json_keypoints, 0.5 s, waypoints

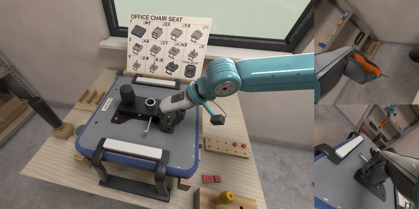R 404 -91 258, 0 -1 -100, 35 94 -1, 4, tips 15 37 124, 23 56 125, 6 55 125. L 583 599 300, -2 5 -100, -67 -74 -2, 35, tips 22 -21 124, 23 -72 126, 7 -69 125. Base. Camera 152 -11 645, 66 -9 -75, -14 -99 0
{"right": {"points": [404.4, -90.4, 377.8, 400.3, -102.6, 257.9, 408.6, -80.3, 257.8], "thumb": [15.3, 36.8, 124.4], "index": [23.4, 55.8, 125.4], "middle": [6.3, 55.3, 125.5]}, "left": {"points": [585.1, 592.7, 419.6, 564.2, 578.3, 299.2, 601.1, 618.9, 300.4], "thumb": [21.9, -20.6, 124.0], "index": [22.6, -71.5, 125.5], "middle": [7.4, -69.4, 124.6]}, "base": [0.0, 0.0, 0.000]}

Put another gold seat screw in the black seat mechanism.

{"right": {"points": [407.0, -92.2, 371.8, 403.0, -101.1, 251.8, 410.0, -82.3, 251.9], "thumb": [15.4, 39.5, 124.0], "index": [23.8, 55.1, 124.6], "middle": [6.2, 54.8, 124.7]}, "left": {"points": [584.1, 593.4, 421.2, 568.9, 584.8, 300.9, 595.2, 613.8, 301.9], "thumb": [22.2, -62.7, 107.0], "index": [20.8, -47.4, 117.6], "middle": [6.1, -51.2, 116.6]}, "base": [0.1, 0.3, 0.000]}
